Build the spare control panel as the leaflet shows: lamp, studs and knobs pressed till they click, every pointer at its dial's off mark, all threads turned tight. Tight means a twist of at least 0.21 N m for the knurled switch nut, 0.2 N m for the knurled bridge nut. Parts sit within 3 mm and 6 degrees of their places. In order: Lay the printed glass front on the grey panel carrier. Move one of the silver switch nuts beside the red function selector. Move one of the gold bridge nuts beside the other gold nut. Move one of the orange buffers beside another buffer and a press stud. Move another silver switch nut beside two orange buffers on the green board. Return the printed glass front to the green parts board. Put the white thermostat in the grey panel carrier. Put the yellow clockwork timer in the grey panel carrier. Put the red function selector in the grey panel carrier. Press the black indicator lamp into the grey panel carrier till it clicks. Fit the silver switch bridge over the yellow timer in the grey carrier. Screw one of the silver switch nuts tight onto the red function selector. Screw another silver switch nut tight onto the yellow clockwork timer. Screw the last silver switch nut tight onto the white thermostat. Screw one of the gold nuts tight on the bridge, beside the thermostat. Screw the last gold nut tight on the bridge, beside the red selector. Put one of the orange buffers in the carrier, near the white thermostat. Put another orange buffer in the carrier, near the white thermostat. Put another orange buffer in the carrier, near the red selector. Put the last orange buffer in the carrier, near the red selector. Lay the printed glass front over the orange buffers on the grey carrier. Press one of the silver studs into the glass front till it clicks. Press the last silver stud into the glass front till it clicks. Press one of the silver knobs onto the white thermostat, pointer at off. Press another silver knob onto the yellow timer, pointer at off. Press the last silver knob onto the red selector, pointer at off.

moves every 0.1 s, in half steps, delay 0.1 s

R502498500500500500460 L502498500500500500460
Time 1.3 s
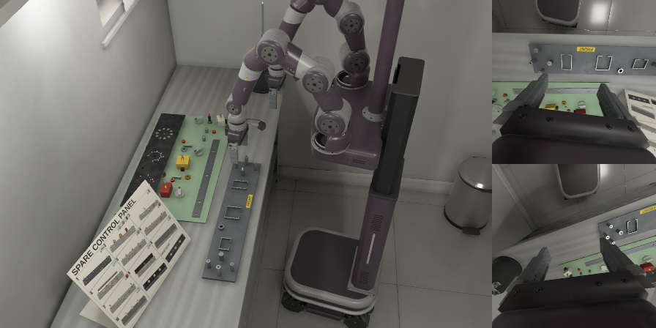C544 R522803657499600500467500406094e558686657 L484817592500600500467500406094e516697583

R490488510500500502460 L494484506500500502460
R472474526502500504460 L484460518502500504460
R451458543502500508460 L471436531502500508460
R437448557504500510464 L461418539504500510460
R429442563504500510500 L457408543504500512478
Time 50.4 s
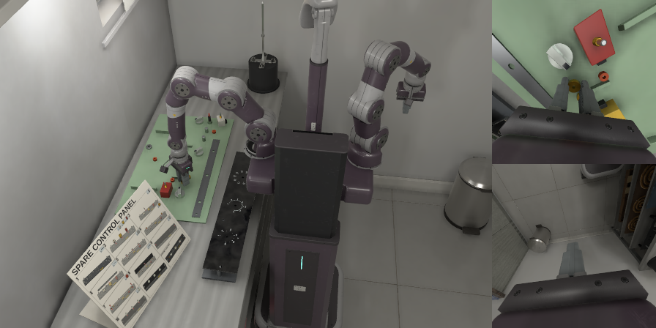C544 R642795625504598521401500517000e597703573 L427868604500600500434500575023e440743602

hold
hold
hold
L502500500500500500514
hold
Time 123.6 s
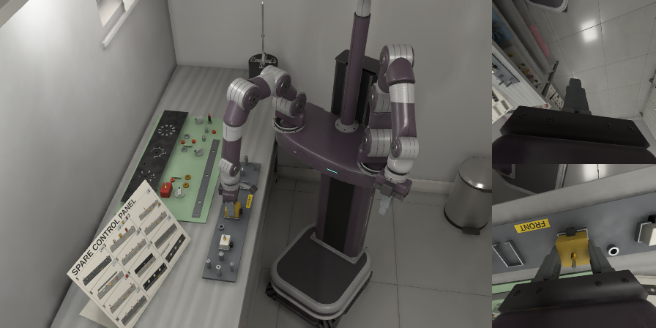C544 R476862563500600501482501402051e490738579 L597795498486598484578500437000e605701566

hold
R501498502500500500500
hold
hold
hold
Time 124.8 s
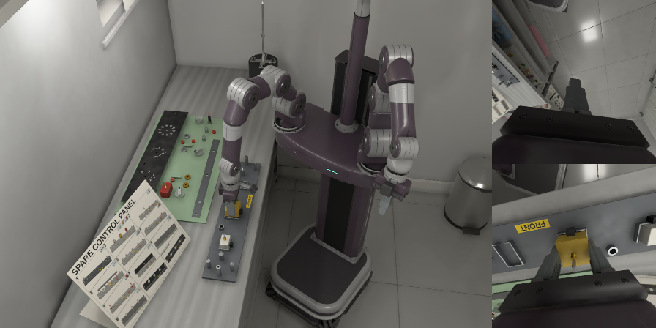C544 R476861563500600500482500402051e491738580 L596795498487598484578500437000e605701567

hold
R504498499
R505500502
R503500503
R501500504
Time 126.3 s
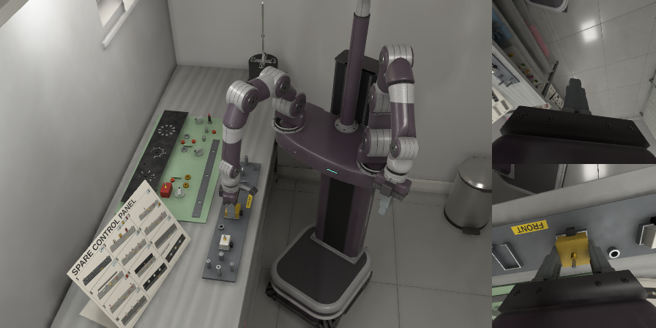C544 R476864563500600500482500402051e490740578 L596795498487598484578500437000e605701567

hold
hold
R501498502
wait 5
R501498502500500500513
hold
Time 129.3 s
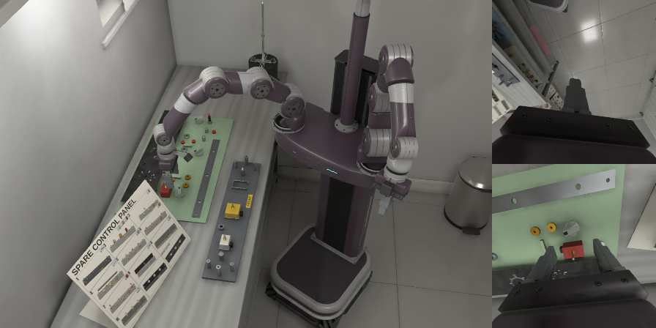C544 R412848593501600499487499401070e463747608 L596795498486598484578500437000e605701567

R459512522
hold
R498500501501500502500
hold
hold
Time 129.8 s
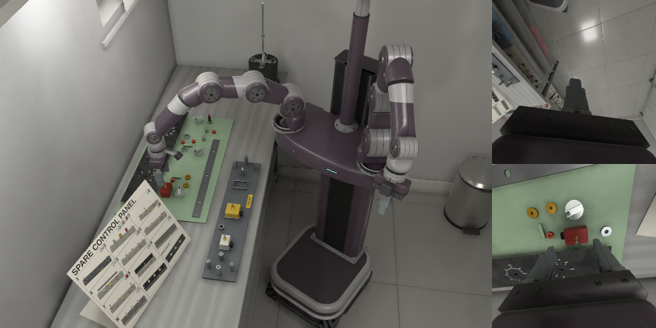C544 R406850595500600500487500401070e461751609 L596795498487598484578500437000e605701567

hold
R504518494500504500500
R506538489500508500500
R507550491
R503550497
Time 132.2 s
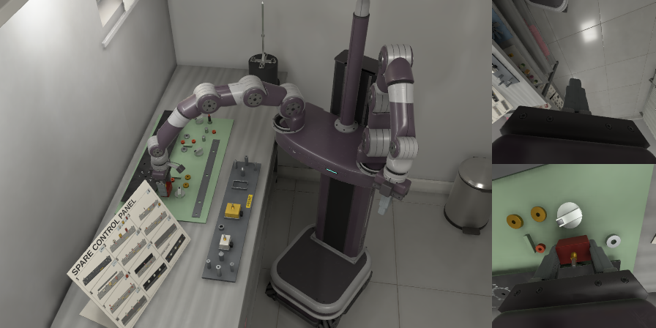C544 R408862594500600500482500402055e459758607 L596795498487598484578500437000e605701567

R586460506500548500500
R612482508500566500500
R626496509500574500500
R628498511499576498500
R628498511501576497500
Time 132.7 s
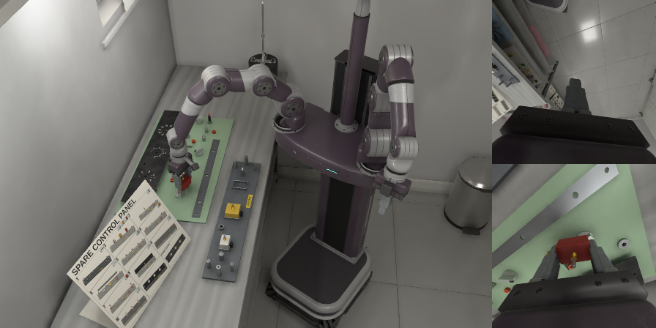C544 R432856596499600500436499423055e471739607 L596795498487598484578500437000e605701567

R628498511501576497500
R628498511499576498500
R628498511499576498500
R628498511499576498500
R622498511499572498500
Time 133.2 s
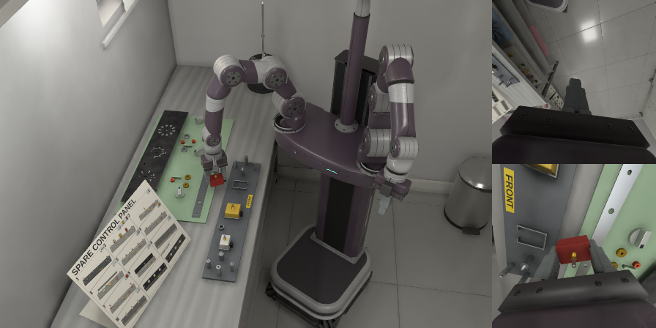C544 R465856598499600500402499480055e482731605 L596795498487598484578500437000e605701567

R596504510502556499500
R567510506501538497500
R533508502499520498500
R511502502
hold
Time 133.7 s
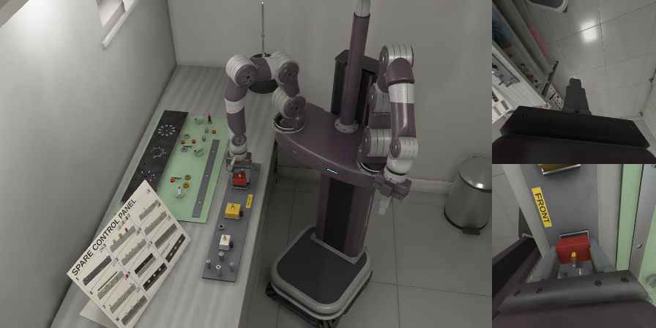C544 R483858600500600500402500518055e491732605 L596795498487598484578500437000e605701567

hold
hold
hold
hold
hold
hold
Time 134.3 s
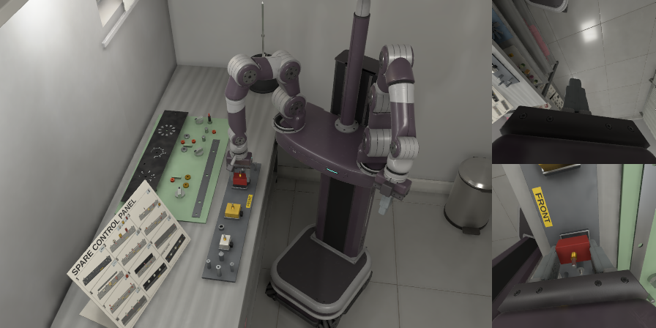C544 R483858600500600500402500518055e491732605 L596795498487598484578500437000e605701567

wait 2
R500500500
R496502501
R494504502500502500500
R497506503
R501508502
R502508499
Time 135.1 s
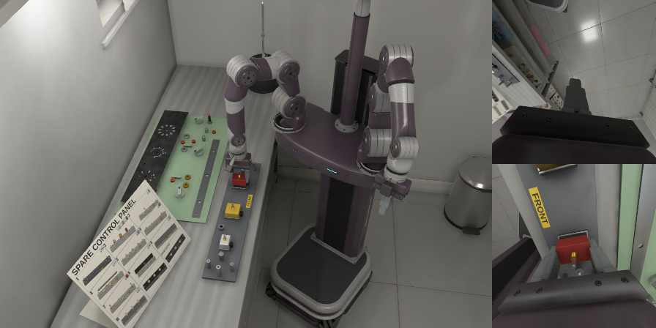C544 R482860600500600500402500519055e490733605 L596795498487598484578500437000e605701567

R502508499
R501510502
R500508500
R500508500
R501508502
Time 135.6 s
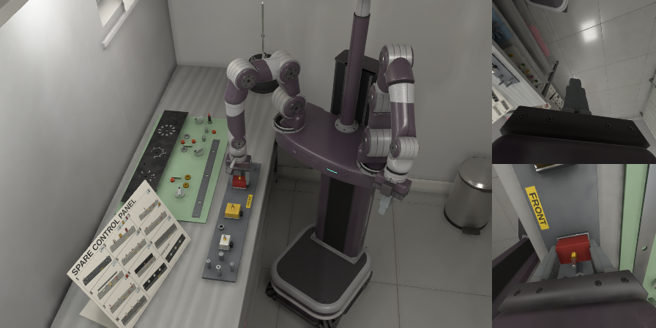C544 R482862600500600500402500518055e490736605 L596795498487598484578500437000e605701567

R501510502
R500508500
R502508499
R503508501
R501504502
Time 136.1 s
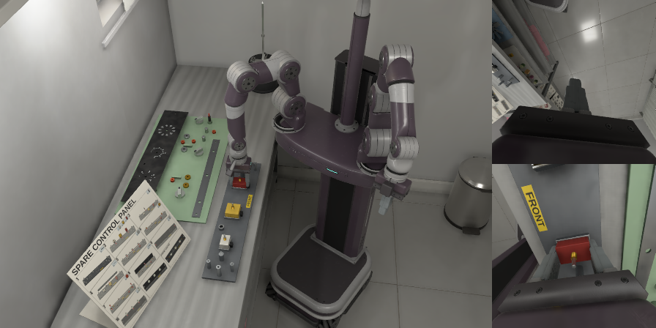C544 R482865600500600500402500519055e491739605 L596795498487598484578500437000e605701567

R500498500
hold
hold
hold
hold
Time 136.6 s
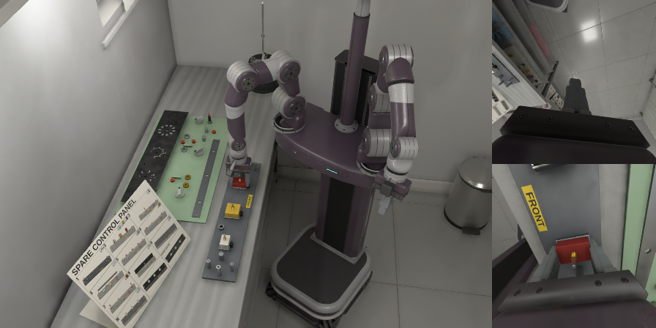C544 R482865600500600500402500518055e490738605 L596795498487598484578500437000e605701567

hold
R501500502500500500513
hold
hold
hold
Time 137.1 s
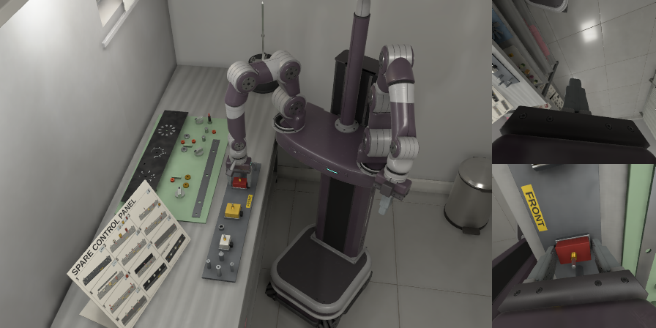C544 R482865600500600500402500518068e490739605 L596795498487598484578500437000e605701567

R502486499
R502466499
R500450500
R501446502
R495450519500506500500
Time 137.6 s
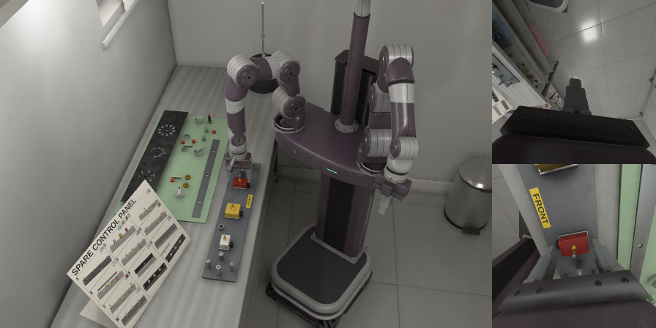C544 R482856600500600500402500518068e491730605 L596795498487598484578500437000e605701567

R485458549500514500500
R473470581500526500460
R464486608500536500460e460486584 Le500502500
R462500624500540500460e455498595
R462506628502540499489e465506599
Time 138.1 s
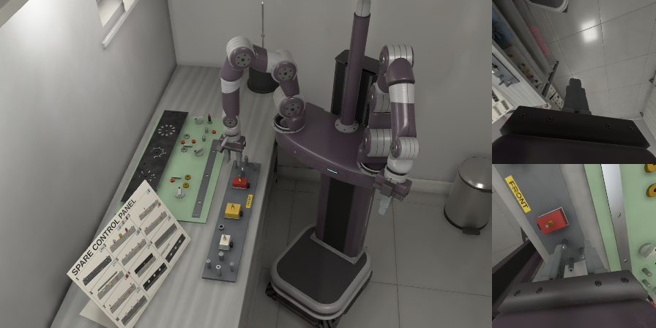C544 R474849622500600499409500541028e487723623 L596795499486598484578500437000e605702567

R462506628502542499500e478510594
R462506630504542499500e483512590
R459502632504542500500 Le499496498
R459500632504542500500
R459500632504542500500
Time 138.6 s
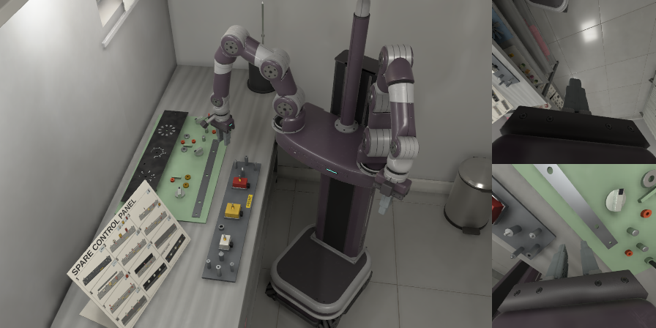C544 R463849655500600499430501571027e484726647 L596795499486598484578500437000e605701566

R458500630502542499500
R456498631502542499500
R456500631504542500500
R457500628504542500500
R457500628502542499500
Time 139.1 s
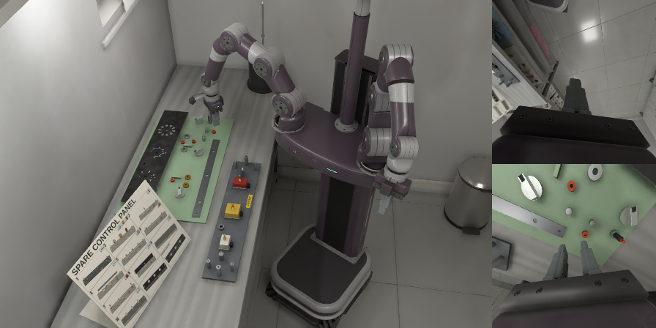C544 R451850688500600499461501592027e483735664 L596795499486598484578500437000e605701566

R464504612502536499500
R473510585504526500500
R483512551504516500500
R493506520503508501500
hold
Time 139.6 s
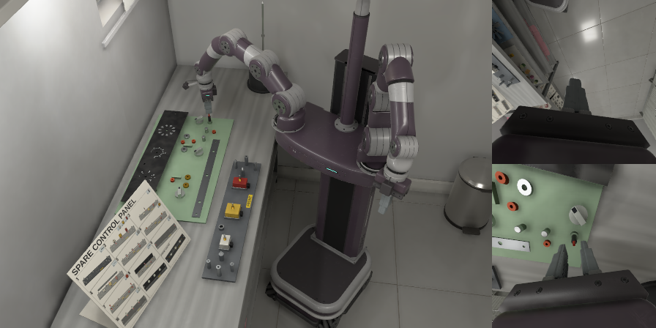C544 R444852707500600499481501598027e481746674 L596795499487598484578500437000e605701566

hold
R502498499
hold
hold
hold
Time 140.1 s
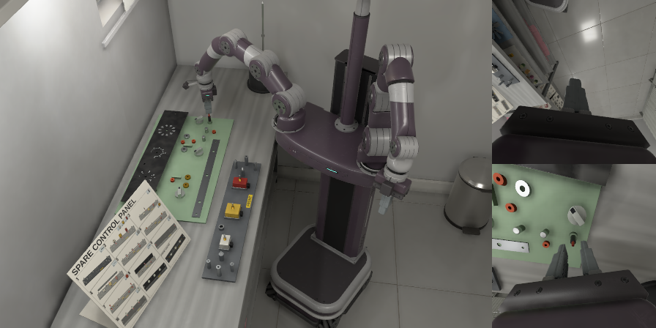C544 R445852707500600500481500598027e481746674 L596795499487598484578500437000e605701567

hold
R500496496
hold
hold
hold
R502516495
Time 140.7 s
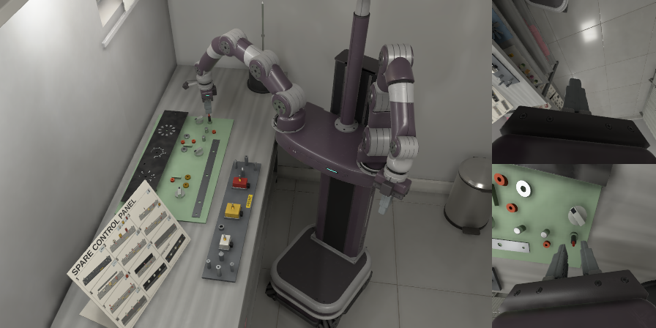C544 R444852707500600500481500598027e481745674 L596795499487598484578500437000e605701566

R502532495
R502540495
R501538497
R501536497
R501530497
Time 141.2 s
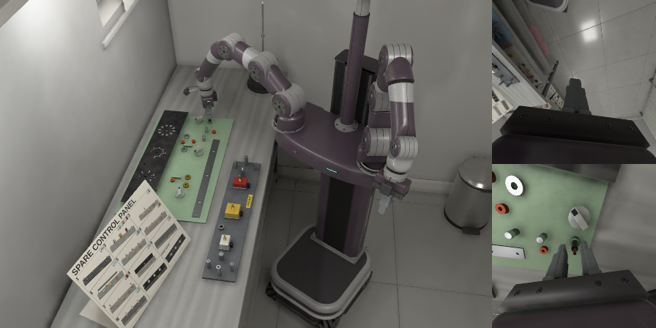C544 R445862706500600500481500598027e479752675 L596795499487598484578500437000e605701566

R501518497
hold
hold
R502498499500500500473
hold
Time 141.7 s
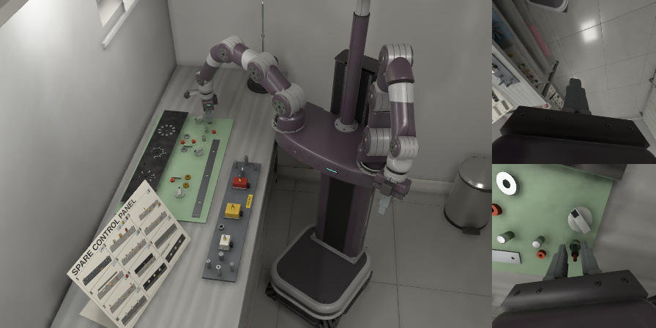C544 R445864706500600500481500598018e478754676 L596795499487598484578500437000e605701566

hold
hold
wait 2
R501478497
R503460490500498500500
R505456462500490500500
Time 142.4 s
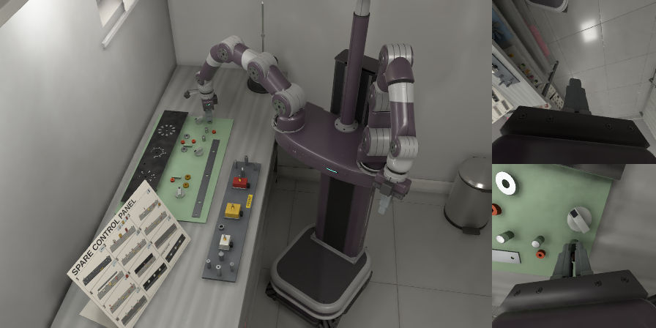C544 R445862706500600500481500598011e479751675 L596795499487598484578500437000e605701566

R509466430500482500500
R512480399500474500500
R514490381499466498500
R515496372497464499500
R516498369497464499500
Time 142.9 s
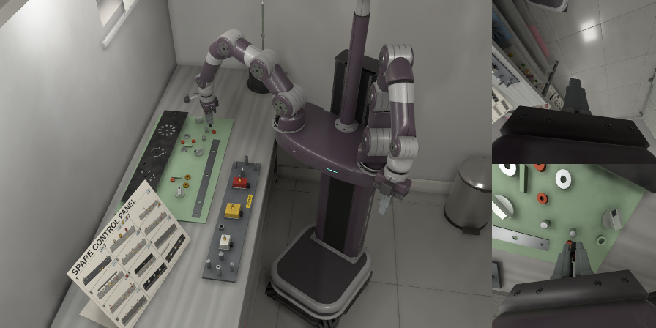C544 R447856684500600501460499592011e478739661 L596795499487598484578500437000e605701567

R518498369497464499500
R517498371498464501500
R517498371498464501500
R517498371497464499500
R517498371497464499500
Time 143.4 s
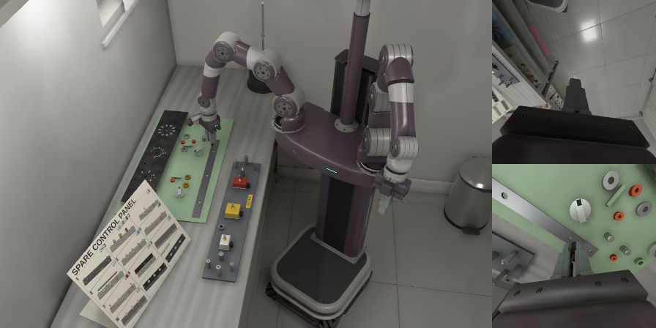C544 R451856651500600501434499575011e476733641 L596795499487598484578500437000e605701567

R517498371498464501500
R517498371498464501500
R514498370497464499500
R514498370497462499500
R515500372497464499500
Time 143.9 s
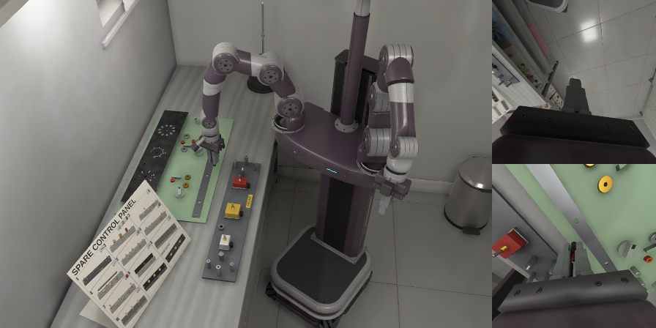C544 R455856617500600501413499550011e476732617 L596795499487598484578500437000e605701567

R517500371498464501500
R517498371498464501500
R514498370496464500500
R514498370496464500500
R514498370497464499500
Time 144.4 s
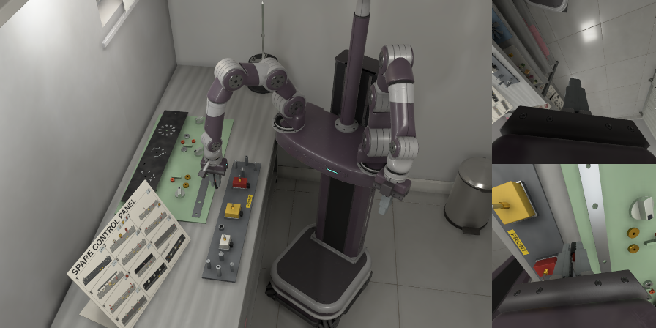C544 R460856584500600501402500520011e482734594 L596795498487598484578500437000e605701567

R517498371497464499500
R515498372497464499500
R514500375497464499500
R512502399497472499500
R509506428496480501500
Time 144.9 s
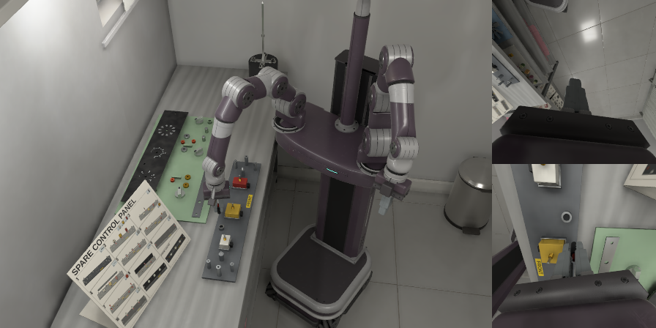C544 R464856552500600501401500488011e488740577 L596795498487598484578500437000e605701567

R503504463496488501500
hold
hold
hold
R500498500
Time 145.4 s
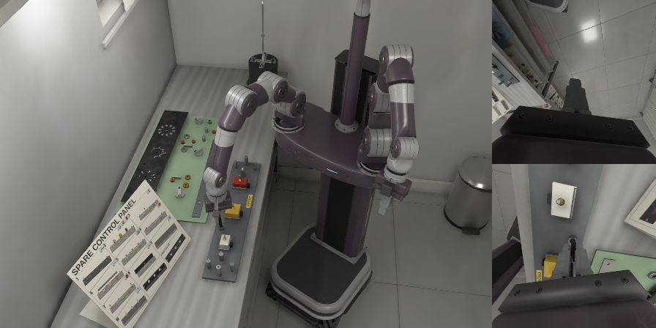C544 R465857545500600500402500481011e489741575 L596795498487598484578500437000e605701567

hold
R501498502
hold
hold
hold
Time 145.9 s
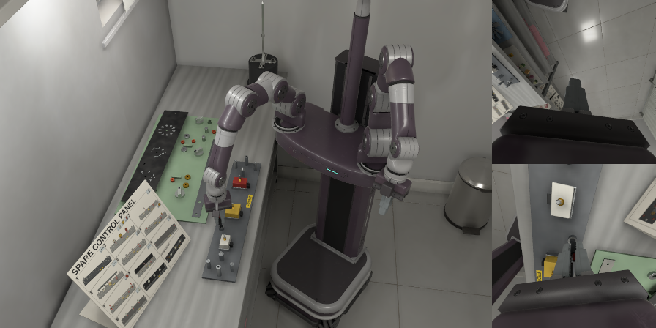C544 R464857545500600500402500481011e489741575 L596795498487598484578500437000e605701567

hold
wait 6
R504500500
R507504502
R507506502
R503508501
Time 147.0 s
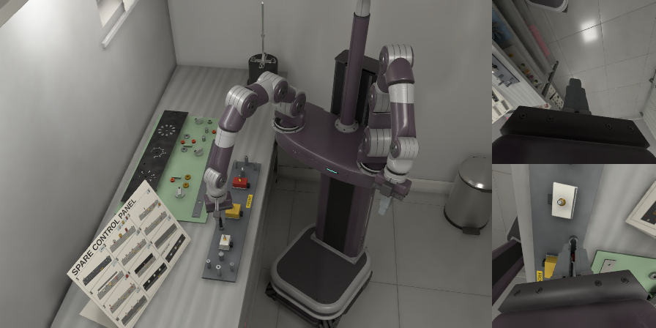C544 R465857545500600500402500481011e489742574 L596795498487598484578500437000e605701567

R501510502
R501510502
R501508502
R501508502
R501508502
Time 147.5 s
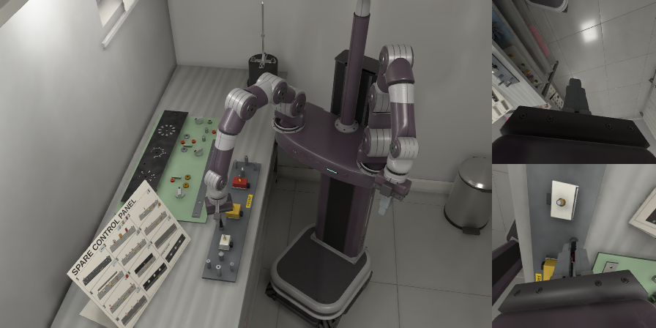C544 R465860545500600500402500481011e489744574 L596795498487598484578500437000e605701567

R501510502
R501510502
R501510502
R501510502
R501508502
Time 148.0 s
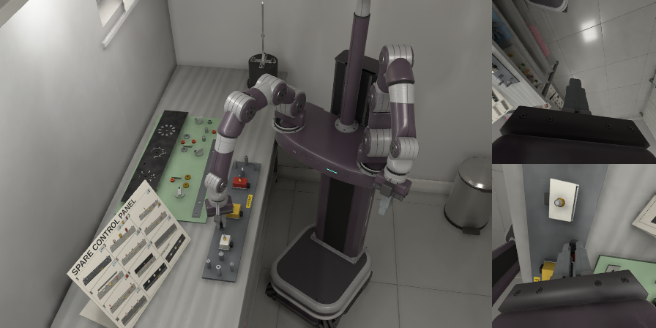C544 R465863544500600500402500481011e488746573 L596795498487598484578500437000e605701567

R501512502
R501514502
hold
hold
R498500501
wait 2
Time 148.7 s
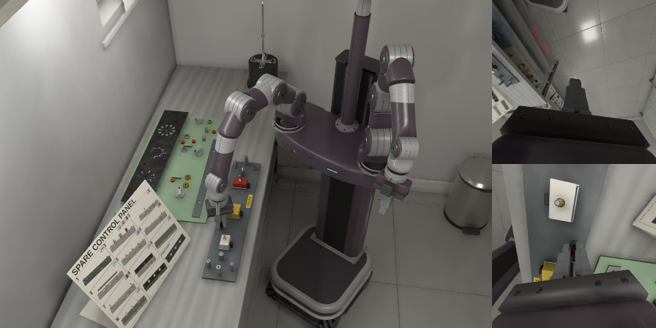C544 R465863544500600500402500481011e488746573 L597795498487598484578500437000e605701567

hold
R501498502
hold
hold
hold
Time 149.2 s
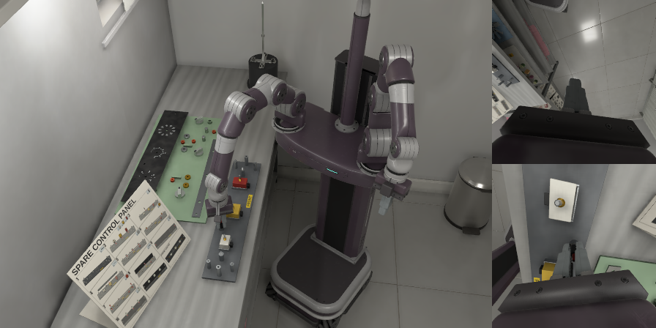C544 R465863544500600500402500481011e488746573 L596795498487598484578500437000e605701567

R501498502500500500514
hold
hold
hold
R501494502
R501474502
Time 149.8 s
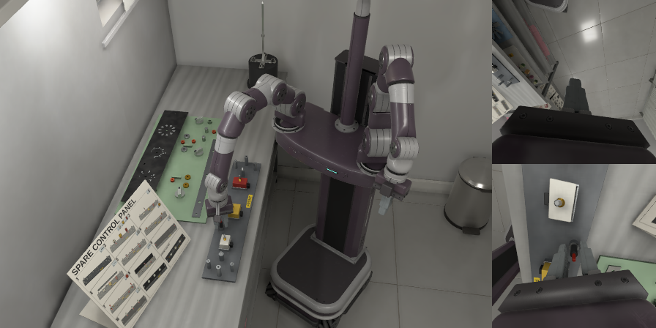C544 R465863544500600500402500481025e488746573 L596795498487598484578500437000e605701567

R498452507500502500521
R495450532500504500500
R487464561500508500500
R477482590502512499500
R471496610501514497500
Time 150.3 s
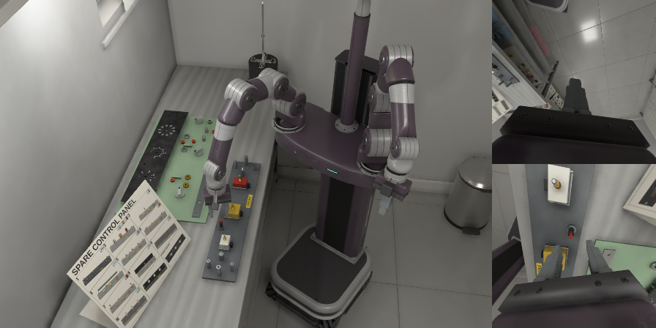C544 R462853555500600500401500486046e488737581 L597795498486598484578500437000e605701567

R471502618502516499500
R471504620500516500500
R472504622502516499500
R472502622502516499500
R471502620503516501500
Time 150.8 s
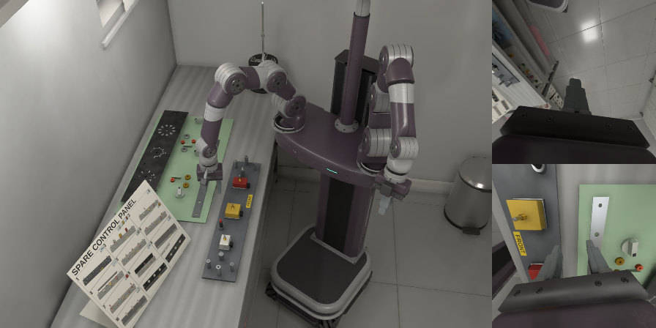C544 R454854586501600499400501500046e479734599 L596795498486598484578500437000e605701566

R471502618503514501500
R471504620503514501500
R474506615502514499500
R479510590502512499500
R486514559503508501500
